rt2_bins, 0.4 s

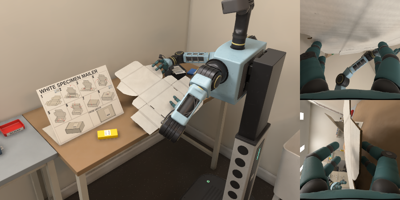R 605 -84 140, 24 96 -16, 31 -23 -92, 43, tips 19 -29 131, 19 30 131, -19 30 131, -19 -30 131. L 313 29 42, 51 -75 -42, 82 28 49, 112, tips 19 66 131, 19 -67 131, -19 -66 131, -19 66 131. Base. Camera -428 1284 991, 52 -67 -53, -78 -62 1

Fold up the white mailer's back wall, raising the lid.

0 122 128 137 128 103 142 157 128 128 128 128 128 128 128 128 128 128 128 128 135 127 125 136 173 129 0 128 128 128 128 128 128 128 128 128 128 128 128 128 128 128
